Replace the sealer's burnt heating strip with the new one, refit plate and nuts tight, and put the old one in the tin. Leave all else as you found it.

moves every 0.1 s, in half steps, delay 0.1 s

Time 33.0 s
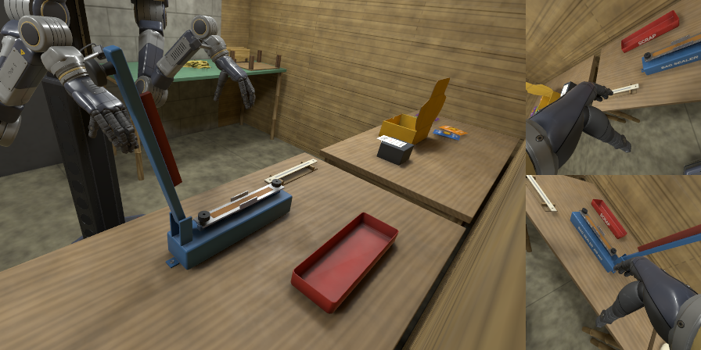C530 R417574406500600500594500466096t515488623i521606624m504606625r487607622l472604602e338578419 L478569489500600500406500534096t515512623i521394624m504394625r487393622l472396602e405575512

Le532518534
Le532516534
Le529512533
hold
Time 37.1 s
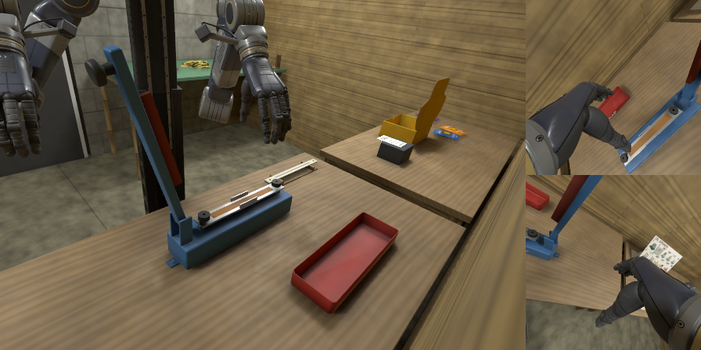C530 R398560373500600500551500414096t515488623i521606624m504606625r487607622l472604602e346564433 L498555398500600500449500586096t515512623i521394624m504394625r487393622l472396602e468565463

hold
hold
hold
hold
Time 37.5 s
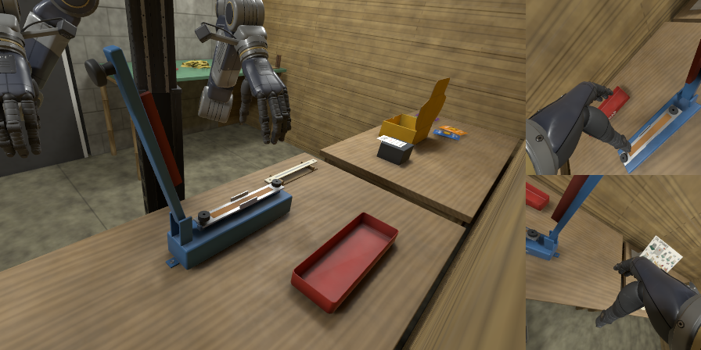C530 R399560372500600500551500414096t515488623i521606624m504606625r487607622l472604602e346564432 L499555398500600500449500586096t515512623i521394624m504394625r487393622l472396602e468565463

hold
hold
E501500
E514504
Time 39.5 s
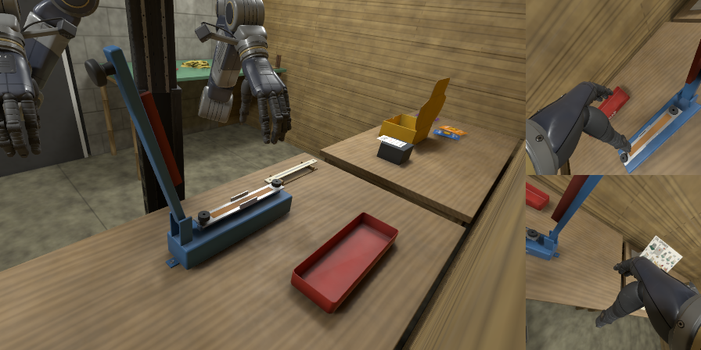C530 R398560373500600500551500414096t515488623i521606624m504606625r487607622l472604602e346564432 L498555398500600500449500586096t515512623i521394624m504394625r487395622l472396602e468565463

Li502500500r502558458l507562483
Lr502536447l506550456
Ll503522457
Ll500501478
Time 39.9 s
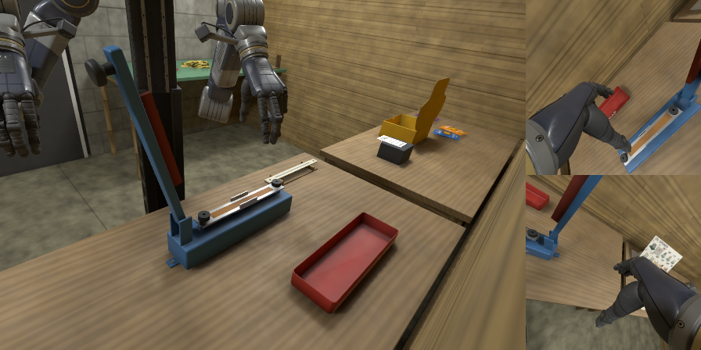C530 R398560373500600500551500414096t515488623i521606624m504606625r487607622l472604602e346564432 L498555398500600500449500586096t515512623i523394624m506394625r490460574l479462575e468565463

Lr500500496l500500494
Ll501500498
Ri499500500m500491500r500498500 Ll501500498
Ri497500500m500470494r500475500l501490505 Ll501500498
Ri495500500m501448474r501445484l504460505 Ll500500498
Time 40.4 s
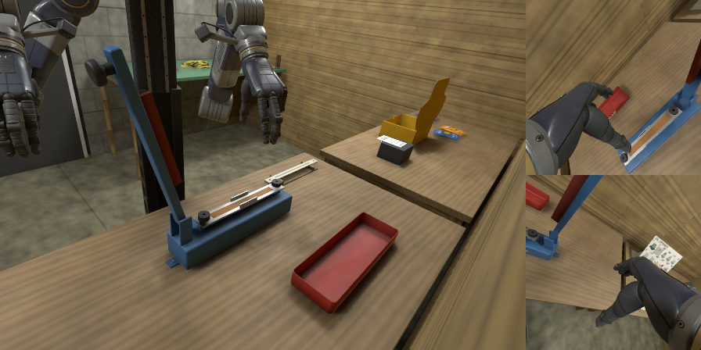C530 R398560373500600500551500414096t515488623i520606624m504600625r487604622l472604602e346564432 L498555398500600500449500586096t515512623i523394624m506394625r490460566l479461562e468565463

Ri495500500m502451454r502442458l507438483
Rm502472458r502464448l506450456
Rr501489463l503478457
Rr501499485l500499478
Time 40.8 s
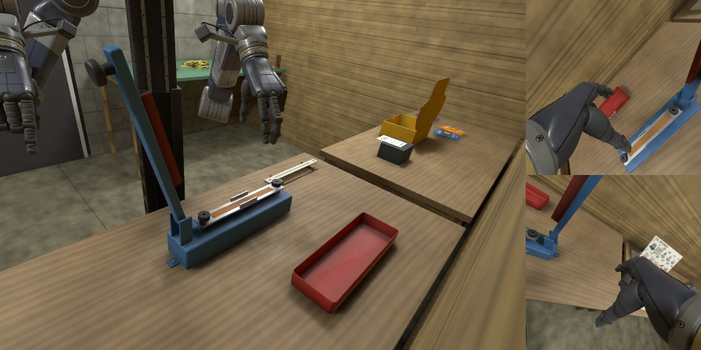C530 R398560373500600500551500414072t515488623i515605624m506544578r489540574l479538575e346564432 L498555398500600500449500586096t515512623i523394624m506394625r490460566l479461560e468565463

Rl500500494
Rr500500499l501500498
Rt500501500i500498501l501500496 Lt500499500i500502500m500501500
R517502509499496501500t500509502i500485502l500501497 L504504507t500491501i500512501m500509500
R541508517497492503500t500513501i500483501 L511514514t500488501i501515501m500512500
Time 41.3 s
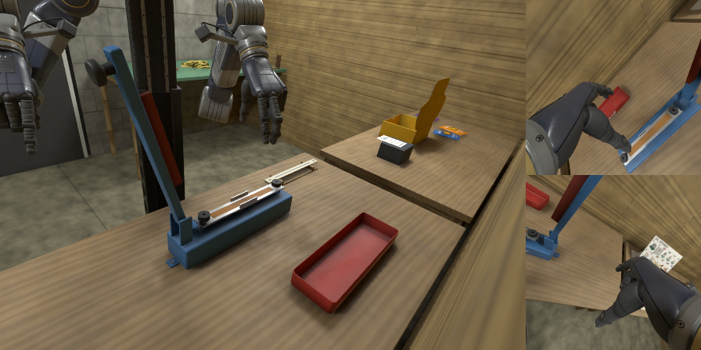C530 R399560373500600500551500414070t515489623i515604624m506544575r490540566l479539561e347564432 L498555398500600500449500586096t515512623i523397625m506395625r490460566l479461560e468565463

R567514527496488504500t500515501i500487500 L518526524500498500500t500486501i501513500m500512500
R591518535493482507500t500511500i500490500 L523534530500496500500t500489500i500512500m500512500
R605522541490480507500t500511500i500488500e529504467 L529540536500496500500t500490500i500512500m500512500
R612524542490478507500t500512500i500494500e534500457 L530548540499496501500t500488500i500511500m500512500
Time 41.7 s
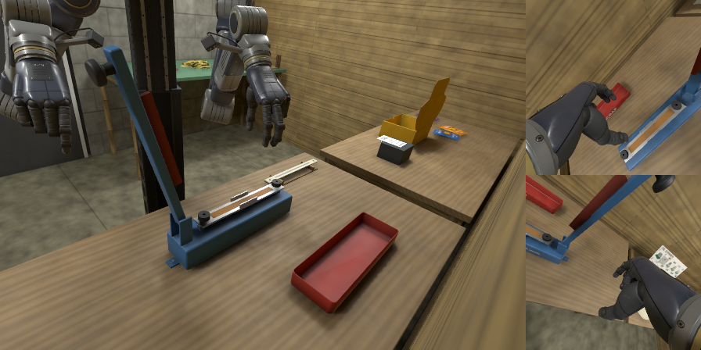C530 R412563377497600497559500419046t515504625i515586625m506544575r490540566l478539560e351566429 L502560402500600500448500585070t515496625i524413625m506409625r490460566l479461560e469568469

R613524544490478507500t500510500i500495500e544498447 L531552545500496500500t500489500i500505500m500510500
R613524544493478507500t500504499i501493499m500500499r500500499 L533554546500496500500t500496500i500503500m500505500
R612524542493478507500t501519497i502475495m500500497r500500497l501500498 L534554545500496500500t500497500i500501500m500503500
R612526542490478507500t500502500i500497500m500500499r501500500l501500500 L533554543500496500500t500497500i500503500m500503500l500499499
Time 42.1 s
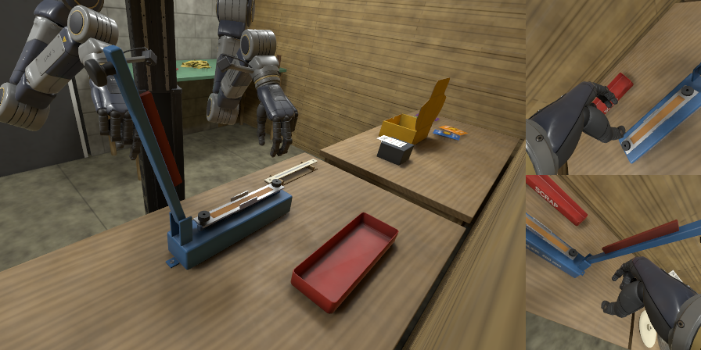C530 R440569387491599488573499432027t515517624i516573625m506544574r490540566l478539560e365565414 L510573412500600500445500584047t515485624i524423625m506422625r490460566l479461560e472575487

R612530537490476507500t500497500i499508501m500500501r500500501 L532552542500496500500t501485498i499508499m500508498r500500497l501500498
R611536527490476507500t499492501i499513502l500500501e573480452 L529548542500496500500t500496500i500502500m500503500r501500500l500500499
R599546502491476505500e556480463 L525542537500496500500t500503500i500497500m501498500r500500501
R580560471491476505500e533484477 L520538530l500500501
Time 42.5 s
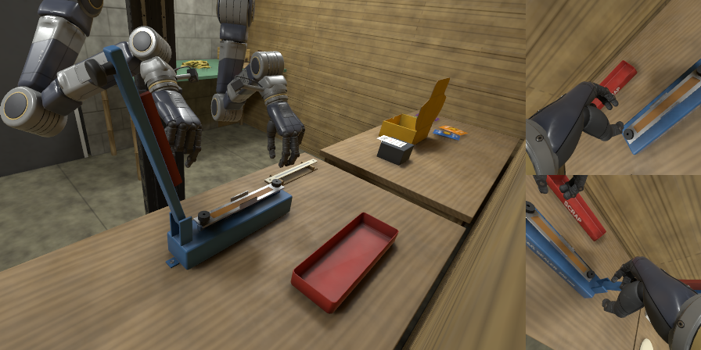C530 R465577393488597479584499446027t515518624i515575625m506544574r490540566l479539560e381561404 L517585421500600500443500582034t516476624i523428625m506427625r490460565l479461559e473577501

R561564456493480504500e517488483 L516534523499498499500
R543558459494484503500 L511530517m500499500
R528546471496490501500 L505526511500498500500t500501500
R512536486 L501520504
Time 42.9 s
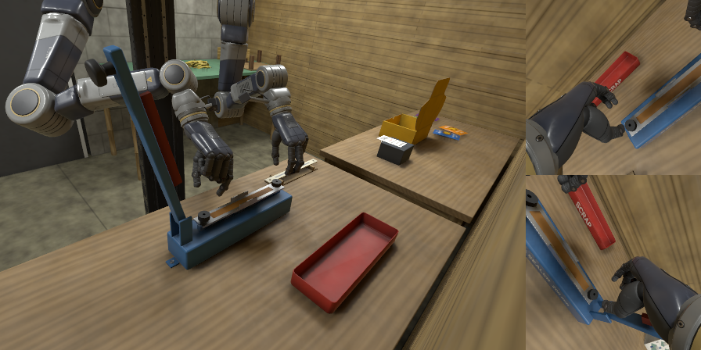C530 R478590384487595472591500458028t515517624i515576625m506544574r490540566l479539560e385559401 L520592425500600500442500581043t515482624i524424625m507424625r490460566l478461560e473577508

R502524496500498500500 L499512501
R497510497
hold
hold
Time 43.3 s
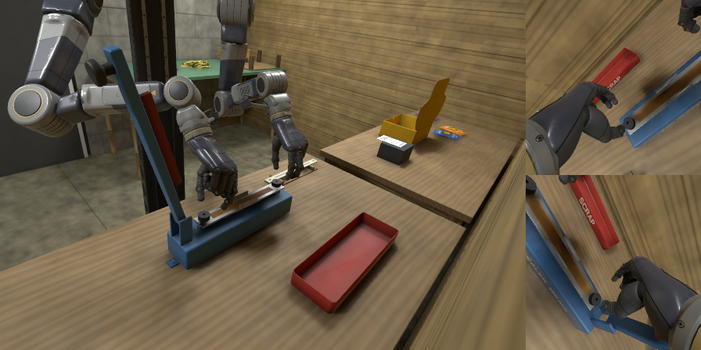C530 R479595383487595472591501459028t515517624i515576625m506544574r490540566l479539560e385559402 L521595426500600500441500581043t515483624i524424625m507424625r490460566l478461560e473577509

hold
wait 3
R497498503 L497498503
hold
hold
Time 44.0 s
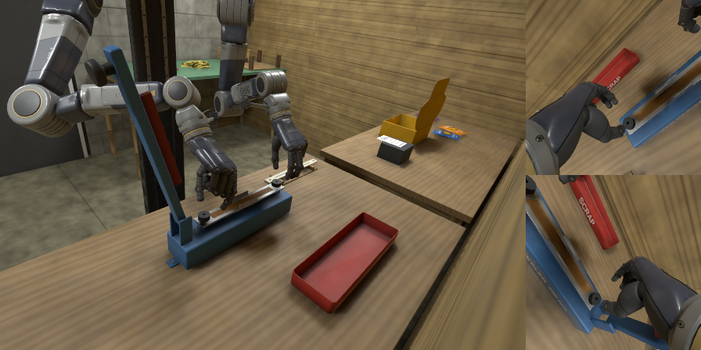C530 R479595383487595472591500459028t515517624i515576625m506544574r490540566l479539560e384560402 L520594426500600500441500581043t515483624i524424625m507424625r490460566l478461560e473577510

R497500503500504500500t500502500 L497500503500506500500t500499500
R489506505499530499500t500506500i500496500 L493508507500530500500t500495500i500502500m500502500
R480516508499558499500t501518497i501484497m500500498r500500498l500500498 L490518512500558500500t501480496i499510499m499509498r500500498l501499498
R481524507500580500500t500506499i500495499m500500499r500501500l500500499e556514521 L490524512500578500500t500495500i500502500m500502500r500500499l501500500
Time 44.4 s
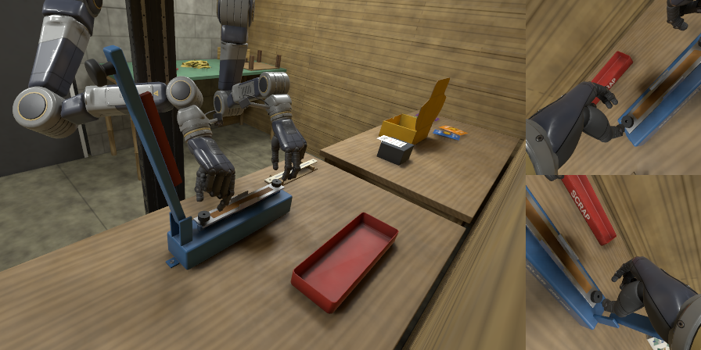C530 R476596384482595475580500440017t515525624i515570625m506544574r490540566l479539559e387562406 L519597427500600501462499592033t515475624i523427625m506427624r490460566l479461559e473577511

R487528504500590500500t500496501i500503501m500500501r500500501l500500501e576502513 L494526508500590500500t500504501i500500501m500500501r501500500
R494528497500598500500r500500501l500500501e589492512 L497528503500598500500i501497501r500500501l500500501
R499526493500602500500t500495501m500500501e599480514 L497526500499602501500
R500520497500598500500e596474514 L499520501497600500500
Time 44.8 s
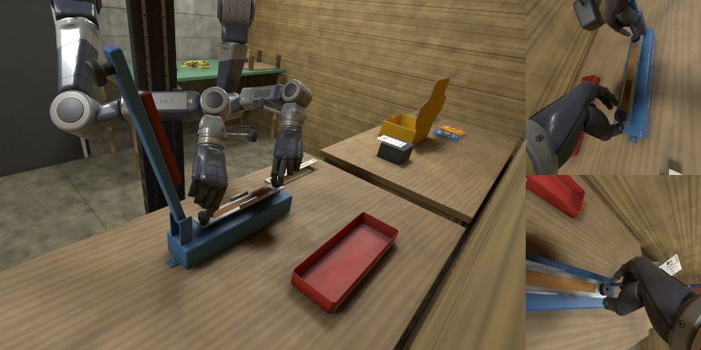C530 R474602384471595492528500404022t515522625i515572626m506544575r490540566l478539560e401562408 L518602428500600501523499597036t515478624i524427626m506427625r490460566l479461560e473577501

R499512499500588500500 L499512501499592499500
R499506501500560500500 L499504501501562499500
L498498504500524500500
R496498501 L496498504
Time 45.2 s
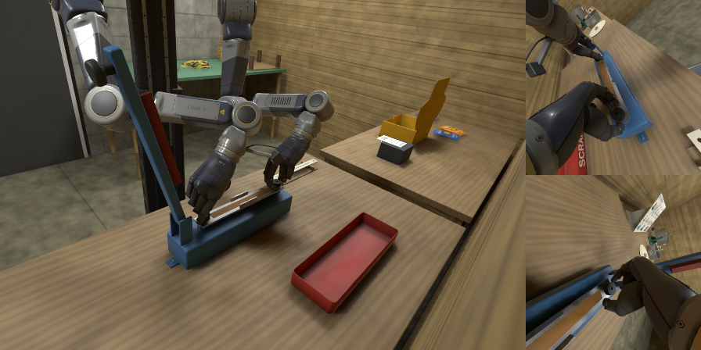C530 R474605384470595509473500404022t515521625i515573626m506544575r490540566l478539560e418557411 L518605428499600500572501570037t515479625i524427626m506427625r490460566l479461560e479574483

hold
R497498500500500500500
hold
R500500500 L500500500
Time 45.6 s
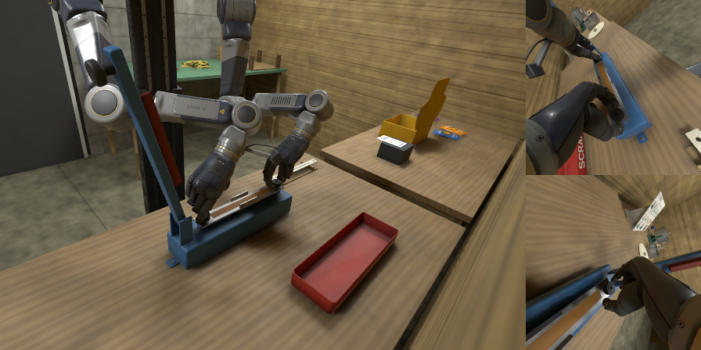C530 R474605384470595509473500404022t515521625i515573626m506544575r490540566l478539560e418557411 L518605428499600500572501570037t515479625i524427626m506427625r490460566l479461560e479574483

hold
hold
Re502510514
Re504518530
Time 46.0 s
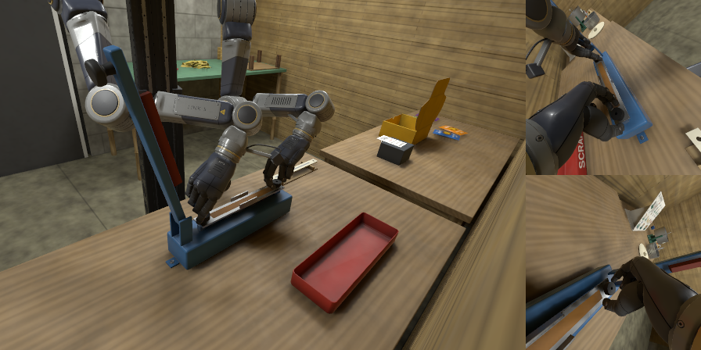C530 R474605384470595508473500404022t515521625i515573626m506544575r490540566l478539560e418557411 L518605428499600500571501570037t515479625i524427626m506427625r490460566l479461560e479574483

Re505518534
Re506514533
Re508512531
Re508512531
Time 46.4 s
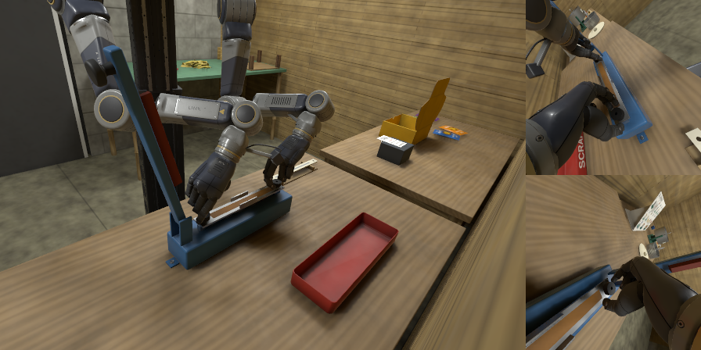C530 R474605384470595509473501404022t515521625i515573626m506544575r490540566l478539560e419561418 L518605428499600500571501570037t515479625i524427626m506427625r490460566l479461560e479574483

Re508512531
hold
Re503502511
hold
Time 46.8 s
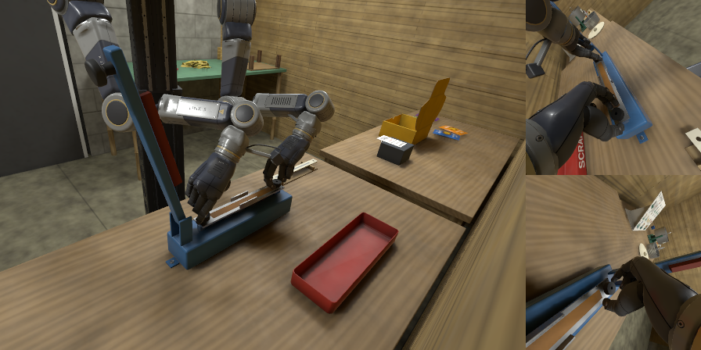C530 R474605384470595509473500404022t515521625i515573626m506544575r490540566l478539560e420563425 L518605428499600500571501570037t515479625i524427626m506427625r490460566l479461560e479574483

hold
hold
R497500494499498499500t500507500i500494500 L496500501501498499500t500493500i500506500m500505500
R496500490497496500500 L496500501501496499500
Rt500506500i500494500 Lt500494500i500507500m500505500
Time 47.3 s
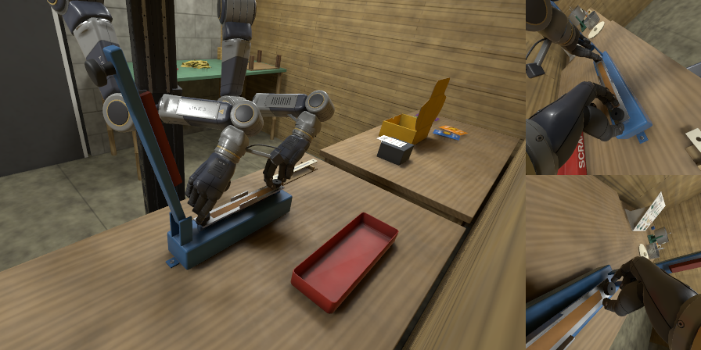C530 R474605383471595508474500403017t515524625i515570626m506544575r490540566l478539560e420564425 L518605428500600500571500571031t515476625i524430626m506430626r490460566l479461560e479574483

Rt500501500i500494500 Lt500495500i500507500m500505500
Ri500494500 L497500500t500500499i500507500m500505500
Ri500494500 L497500500i500502500m500506500
Rt500507498i500494498 Li499501499m500506500
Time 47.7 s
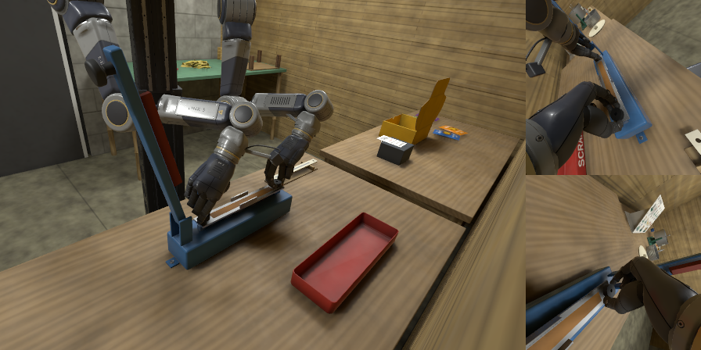C530 R474605383470595507475499403014t515525625i515564626m506544575r490540566l478539560e420564425 L518605428500600500570500571022t515473625i524436626m506435626r490460566l479461560e479574483

R499500501500496500500t501517495i502487495m500500497r500500498l501500498 L499500501499496499500t500498500i499505499m500501500
R498500504500474500500t502526492i504479492r500500497 L500500503499472499500t501489498i499509498m500503498r500500499l500500499
R498498504500446500500t502527491i504477491m500500497r500500497l501501497 L500498503500446500500t501481495i498512497m499507496r500500497l501500497
R498498504500426500500m500500497r500500497 L499498501500428500500t503475492i497515495m499511494
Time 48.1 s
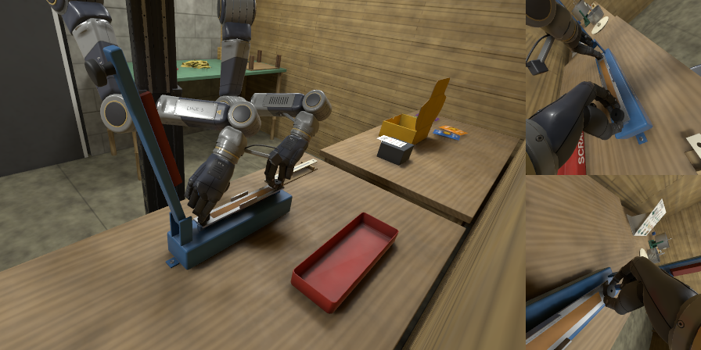C530 R474605383469595503489499401011t515527624i516562625m506544572r490540564l479539558e414567426 L518605428500600500559500581020t515473624i525437626m506437626r490460566l478461559e476576489

R497500506500416500500m500500497r500500497l501500498 L499500501500414500500r500500497l501499497
R494498506500412500500m500500497r500500497l500500498 L499498501499410499500i497515494m500511495r500500497
R494498506500412500500m500500497r500500497l500500498 L499498501499412499500i498516495l500500498
R493500504500412500500 L499498501499414499500m500510496r500500497l500500498
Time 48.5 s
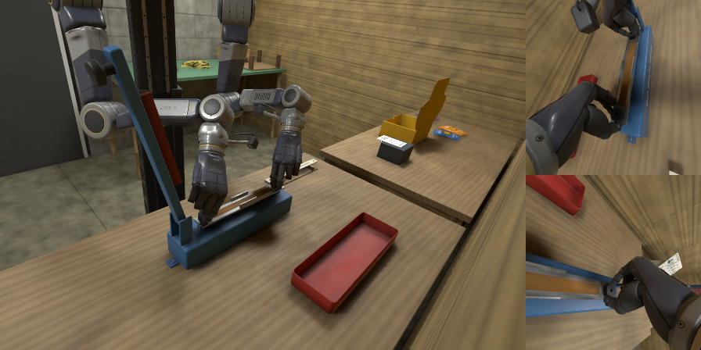C530 R474605383472595486543500410011t516527624i515562625m507544569r490540561l479540555e401572430 L518605428500600501507499600018t514472624i524438626m506439625r490460562l479460556e472577506

R493500504500412500500t500524492m500500497r500501497l500501498 L496498501500414500500
R491500503500414500500 L496500501500412500500t504476492i496515495r500499497l500499498e497496520
R490500501500414500500i504476490m500500497l500501498 L497500500499412499500
R490500501501412499500e479500498 L497498500500412500500
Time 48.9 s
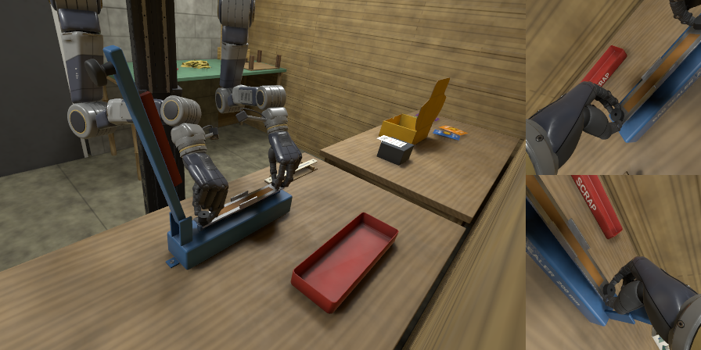C530 R474605384486595472590500456011t516528624i515563626m507544565r490541558l478541553e389576438 L518605428500600500444500583018t513472624i525439626m507438625r490460559l479460553e473576518

R490500498501410499500m500501498r500501499l500501499 L496500498500410500500t505475492r500499498l500499498
R490500496500408500500 L497500497500406500500
R492498497500430500500 L499498499500430500500
R494498497501468499500r499501499 L499498499501468499500t506475492r500498499
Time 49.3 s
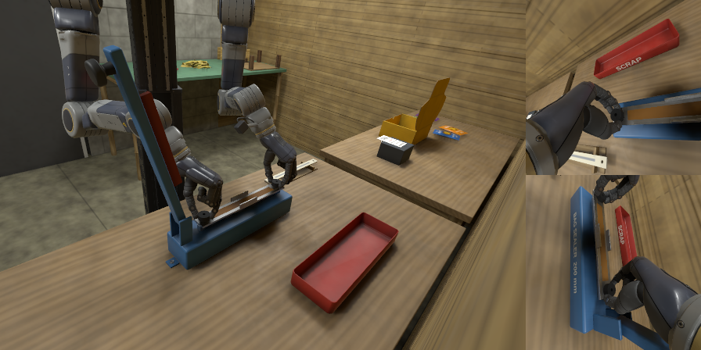C530 R474605384509595469596500529011t516529624i515564626m507545563r490542556l478542551e386575432 L518605428500600500403500522018t513472624i524439626m506439625r490458556l478458551e475577507

hold
hold
L499498501500500500500
hold
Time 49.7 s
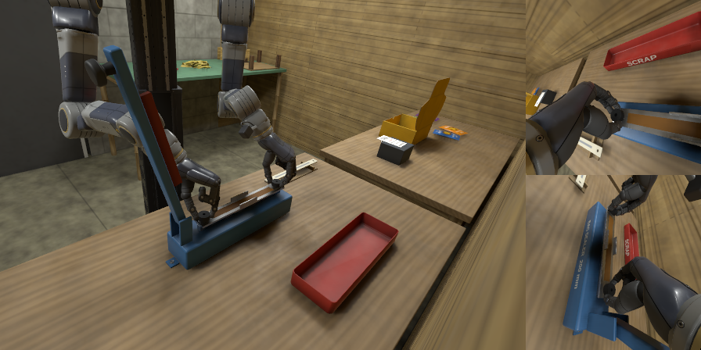C530 R474605384512595471593500537011t516529624i515564626m507545563r490542556l478542551e386575432 L518605428501600500401501515018t513472624i524439626m506439625r490457556l478458551e475577507

Rt499522493i505475490r500501500
hold
Lt507475491
Rt503522493
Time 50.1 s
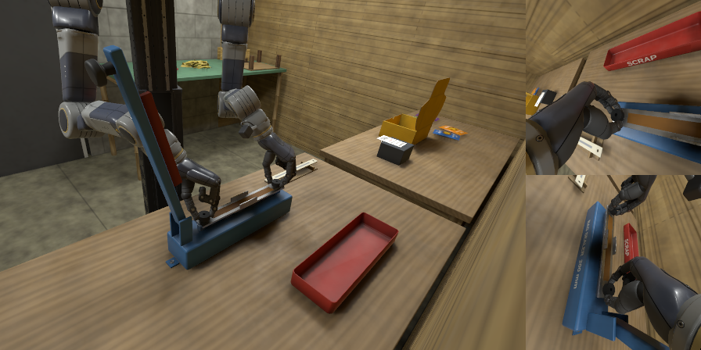C530 R474605384513595471593499537010t513529624i523562626m507545563r490543556l478542551e386575432 L518605428501600500401501515019t514473624i524439626m506439625r490457556l478458551e475577507

Rt506523492
hold
Rt506521493 Lt504477493i498513495m499508497
Rt503510498i496489497 Lt502490498i499506498m500503499
